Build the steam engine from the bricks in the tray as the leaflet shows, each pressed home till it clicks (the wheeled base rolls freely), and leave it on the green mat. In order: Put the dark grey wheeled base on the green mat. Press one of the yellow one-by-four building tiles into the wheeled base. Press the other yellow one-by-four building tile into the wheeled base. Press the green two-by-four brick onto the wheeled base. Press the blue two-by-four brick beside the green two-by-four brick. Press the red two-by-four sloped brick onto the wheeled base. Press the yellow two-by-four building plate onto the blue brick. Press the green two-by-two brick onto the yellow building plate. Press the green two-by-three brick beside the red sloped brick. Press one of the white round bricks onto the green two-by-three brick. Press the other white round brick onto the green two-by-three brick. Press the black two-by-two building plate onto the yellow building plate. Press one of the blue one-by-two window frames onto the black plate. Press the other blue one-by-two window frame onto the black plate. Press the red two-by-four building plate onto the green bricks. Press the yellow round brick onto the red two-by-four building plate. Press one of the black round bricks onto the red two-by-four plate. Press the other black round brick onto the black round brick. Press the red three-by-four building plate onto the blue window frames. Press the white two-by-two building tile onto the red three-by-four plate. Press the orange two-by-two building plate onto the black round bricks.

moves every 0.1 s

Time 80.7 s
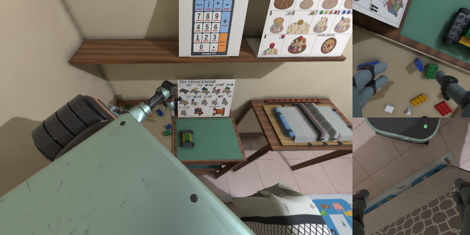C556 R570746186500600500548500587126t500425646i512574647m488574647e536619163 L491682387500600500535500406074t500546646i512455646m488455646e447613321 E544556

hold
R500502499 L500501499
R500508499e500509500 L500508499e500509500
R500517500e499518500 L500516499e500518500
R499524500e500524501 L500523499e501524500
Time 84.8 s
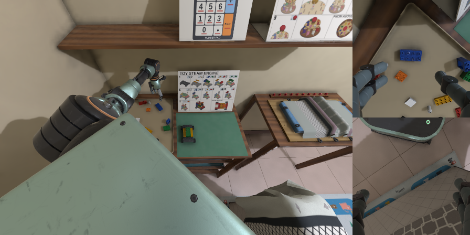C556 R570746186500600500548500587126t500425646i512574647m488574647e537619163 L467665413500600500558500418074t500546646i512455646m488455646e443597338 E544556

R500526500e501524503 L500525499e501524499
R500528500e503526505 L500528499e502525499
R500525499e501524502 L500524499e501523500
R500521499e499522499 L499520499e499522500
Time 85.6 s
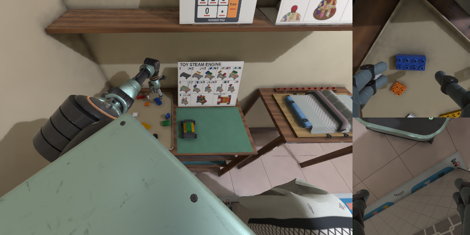C556 R570745186500600500548500587126t500425646i512574647m488574647e536619162 L467664413500600500558500418074t500546646i512455646m488455646e442597338 E544556

hold
hold
L500507499
L499516498
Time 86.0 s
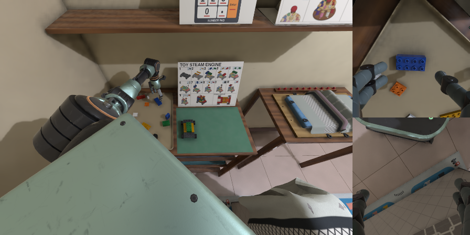C556 R570746186500600500548500587126t500425646i512574647m488574647e536619163 L467665413500600500558500418074t500546646i512455646m488455646e443597338 E544556

L499524498501499500500
L499526499
L500523499
L500516499
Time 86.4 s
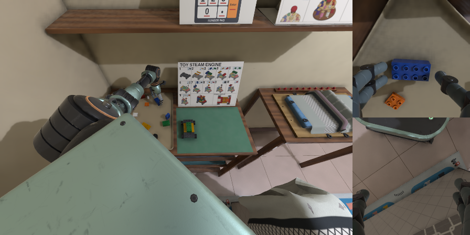C556 R570746186500600500548500587126t500425646i512574647m488574647e536619163 L467676413500600500559500419074t500546646i512455646m488455646e448599338 E544556

L500507499
hold
hold
hold
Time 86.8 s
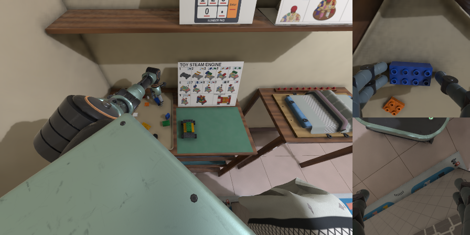C556 R570746186500600500548500587126t500425646i512574647m488574647e536619163 L467678413500600500558500419074t500546646i512455646m488455646e449599338 E544556

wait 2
L500499499t500492500i500509500m500509500
Lt500488500i500512500m500512500
Lt500488500i500512500m500512500
Lt500496499i500503500m500503500
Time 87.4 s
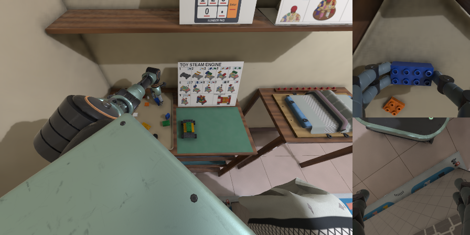C556 R570746186500600500548500587126t500425646i512574647m488574647e536619163 L467678413500600501559500419060t500539646i512463647m488462647e449599338 E544556

Lt500484496i500510498m500511498
Lt500473493i500519496m500519496
L500493499t500472492i500521495m500521495
L500482499t500470492i500524495m500524495
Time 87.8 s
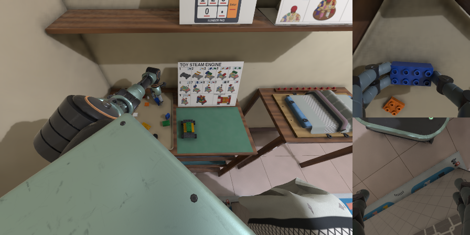C556 R570746186500600500548500587126t500425646i512574647m488574647e536619163 L467677413500600500559500419058t500538645i512463646m488463646e448599338 E544556

L506471494500496500500
L517465483500490500500
L529467472500485500500
L537477465499481500500
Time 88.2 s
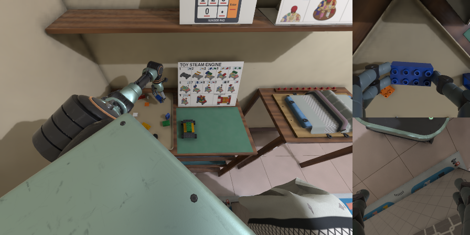C556 R570746186500600500548500587126t500425646i512574647m488574647e537619163 L473665407500600501568501426058t500537645i512463646m488463646e441600334 E544556

L543486461499477500500
L545493460499475500500
L543497461500475500500
L543498460500474499500
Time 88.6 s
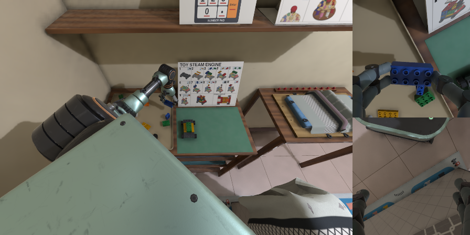C556 R570746186500600500548500587126t500425646i512574647m488574647e536619163 L491661392499600501588501453058t500537645i512463646m488463646e444608327 E544556

L542499461499474499500
L543499461499475500500
L543499462500478500500
L541498463500481500500
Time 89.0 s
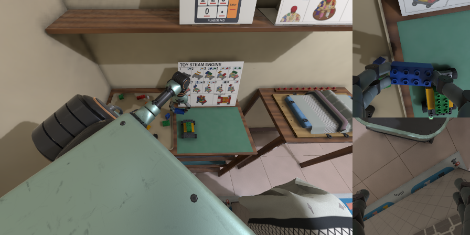C556 R570746186500600500548500587126t500425646i512574647m488574647e536619163 L508661376500600500599500485058t500537645i512463646m488463646e456616318 E544556

L535499468500485500500
L526499475500490500500
L516499484499495500500
L507499492
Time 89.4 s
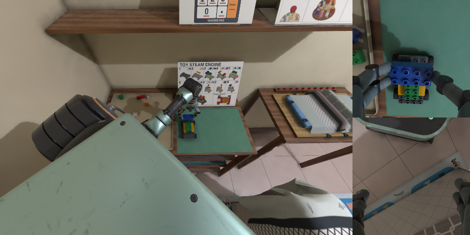C556 R569746186500600500548500587126t500425646i512574647m488574647e536619163 L519661366499600500600501501058t500537645i512463646m488463646e467620310 E544556

R499499500
hold
hold
hold
hold
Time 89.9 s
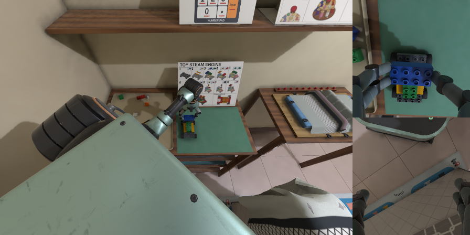C556 R570746186500600500548500587126t500425646i512574647m488574647e536619163 L520661365500600499600500501058t500537645i512463646m488463646e467620310 E544556

L499499500501499500500
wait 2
L499499499
hold
L499501500
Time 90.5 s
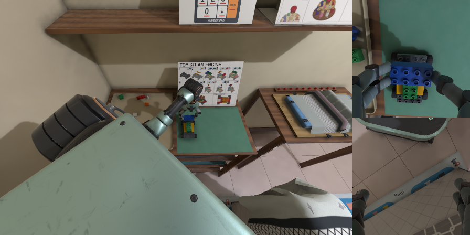C556 R569746186500600500548500587126t500425646i512574647m488574647e536619163 L520661366499600500600501502058t500537645i512463646m488463646e467620309 E544556

L499507501
L500514501
L500517500500500501500
L500515500
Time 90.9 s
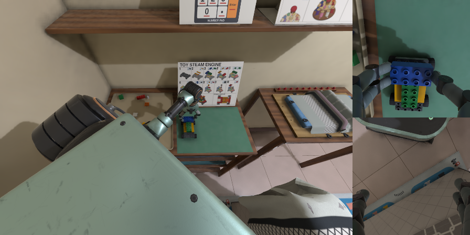C556 R570746186500600500548500587126t500425646i512574647m488574647e536619163 L520666366499600500600501502058t500537645i512463646m488463646e468621309 E544556

L499508500501500500500
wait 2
L499499499
hold
L500500499
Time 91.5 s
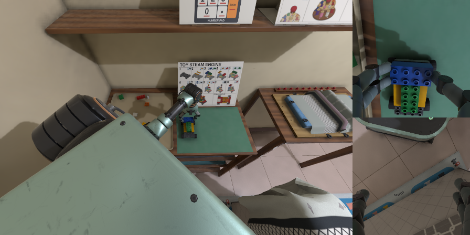C556 R570746186500600500548500587126t500425646i512574647m488574647e536619163 L520669366499600501600501502058t500537645i512463646m488463646e467621308 E544556

L500501498499499501500
L499502499
L499503499
L499503499
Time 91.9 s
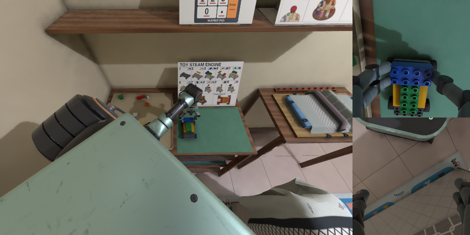C556 R569746186500600500548500587126t500425646i512574647m488574647e536619163 L520670366498600500600502503058t500537645i512463646m488463646e468621308 E544556

L499503499
L499505499
L499506499
L499508499
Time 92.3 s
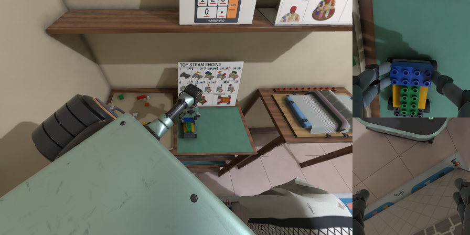C556 R570746186500600500548500587126t500425646i512574647m488574647e536619164 L520670367498600500600502503058t500537645i512463646m488463646e468621308 E544556

L499509499
L499510499
L499512499
L499513499
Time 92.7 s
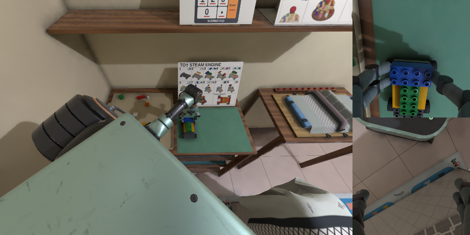C556 R570746187500600500548500587126t500425646i512574647m488574647e537619164 L521670367498600501600502503057t500537645i512463646m488463646e469621309 E544556

L499515499
L499514499
L499515498
hold
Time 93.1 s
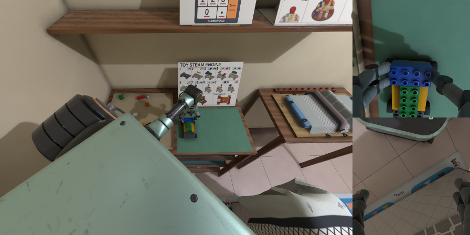C556 R570746187500600500548500587126t500425646i512574647m488574647e537619164 L521671368498600501600502503057t500537645i512463646m488462646e469621309 E544556

hold
hold
hold
hold
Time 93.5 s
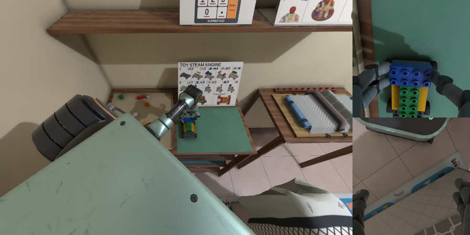C556 R570746187500600500548500587126t500425646i512574647m488574647e537619164 L521671368498600501600502503057t500536645i512462646m488462646e469621309 E544556

hold
L499507498499500500500t500481496i500516498m500516498
L499501498500500500500t500495500i500504500m500504500
L499500499t500501500i500499500m500499500
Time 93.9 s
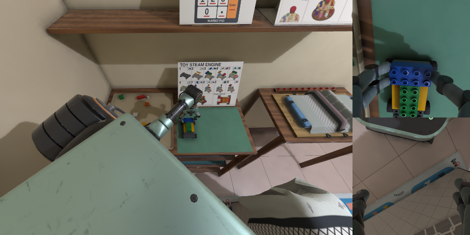C556 R570746187500600500548500587126t500425646i512574647m488574647e536619164 L521671367498600501600502503059t500537645i512462646m488462646e468621308 E544556

L499500499t500502500i500498500m500498500
Lt500503500i500497500m500497500
L499497499t500505500i500495500m500495500
L499486499t500507500i500495500m500495500
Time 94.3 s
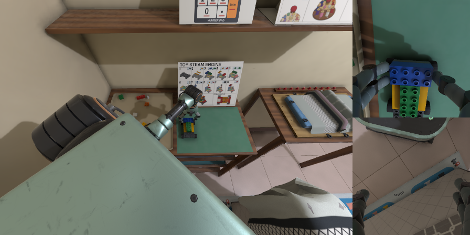C556 R569746186500600500548500587126t500425646i512574647m488574647e536619163 L520671366498600501600502503064t500540645i512459646m488459646e468621307 E544556

L498472501500499500500t500505500i500497500m500497500
L490457506501498499500
L479448513501497499500
L466452522501496498500
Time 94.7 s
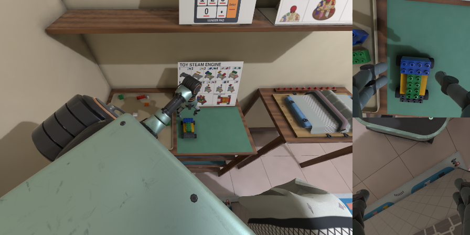C556 R569746186500600500548500587126t500425646i512574647m488574647e536619163 L516655368499600502600501506073t500546645i512456646m488456646e463619313 E544556

L456461529501495498500
L449471534499495500500
L446478536497494502500
L445484537497494501500
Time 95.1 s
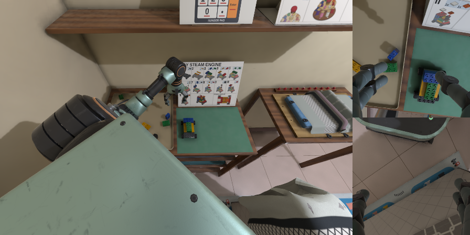C556 R570746186500600500548500587126t500425646i512574647m488574647e537619163 L497642381499600501599501513073t500546645i512456646m488456646e444607328 E544556

L444487537499493500500
L443491537500493500500
L442494537500493500500
L443496537500494500500
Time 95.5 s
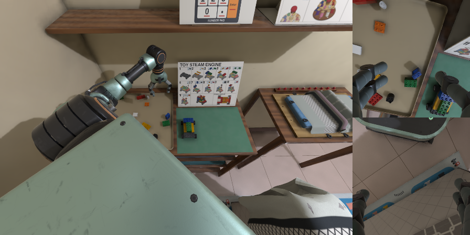C556 R570746186500600500548500587126t500425646i512574647m488574647e536619163 L474639397499600500597501522074t500546645i512456646m488455646e426591335 E544556

L443497537501494500500
L444498538501494500500
L444499538501495500500
L446499536500496500500
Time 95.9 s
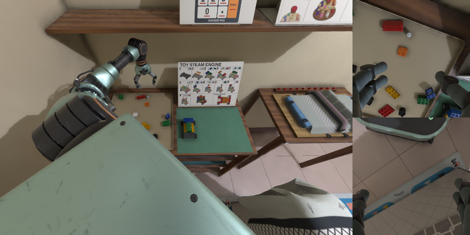C556 R570746186500600500548500587126t500425646i512574647m488574647e537619163 L451638413500600500595500530074t500546645i512456646m488455646e422581339 E544556

L449499533500496500500
L461499526501497500500
L473499518
L485499509
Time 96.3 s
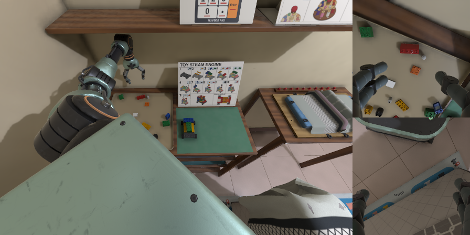C556 R570745186500600500548500587126t500425646i512574647m488574647e537619162 L434638424501600500594499535074t500546645i512456646m488455646e430578345 E544556

L496499502500500501500
hold
hold
hold
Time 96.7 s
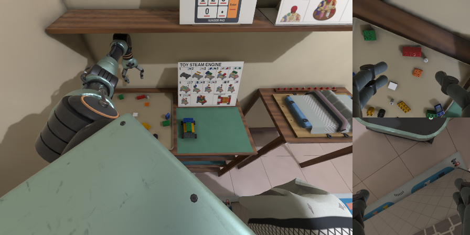C556 R570746186500600500548500587126t500425646i512574647m488574647e536619163 L433638425500600499594500535074t500546645i512456646m488455646e431577346 E544556

R500504499e500504500 L500503498e499505499
R500511499e500511500 L500510498e499512499
R500519499e500519501 L500518499e500519500
R500525500e502524503 L501524499e501523500
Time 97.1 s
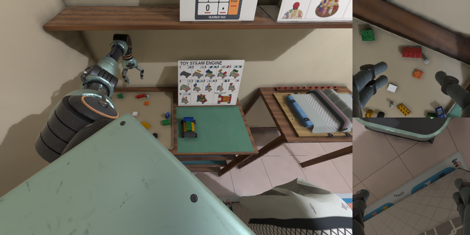C556 R570746186500600500548500587126t500425646i512574647m488574647e537619163 L433639425500600500594500535074t500546645i512456646m488455646e431578346 E544556

R500527500e503525504 L501525499e501524500
R500526500e502524503 L500524499e501524500
R500523499e501523501 L500521499e500523500
R501523499e500523500 L500521498e500523500
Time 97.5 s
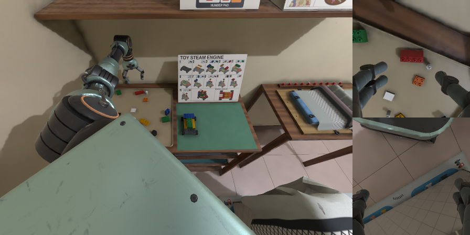C556 R570747186500600500548500587126t500425646i512574647m488574647e537621164 L433640425500600500594500535074t500546645i512456646m488455646e432579346 E544556

R500522499e500523500 L500521498e499523500
R500521499e500522499 L500520499e499522500
R500520499e499521498 L500518499e499521500
R501515499e497519494 L500513499e497520500
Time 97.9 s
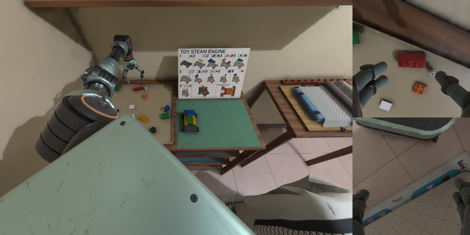C556 R570747186500600500548500587126t500425646i512574647m488574647e537619164 L433640425500600500594500534074t500546645i512456646m488455646e432578346 E544556

R501508499e497512495 L500507499
R500502499
hold
hold
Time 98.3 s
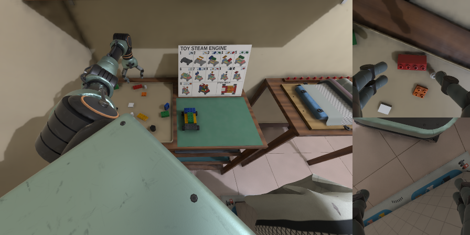C556 R570745186500600500548500587126t500425646i512574647m488574647e537619163 L433638425500600500594500535074t500546645i512456646m488455646e431577346 E544556

hold
L501507499
L501517499
L501526499501500500500
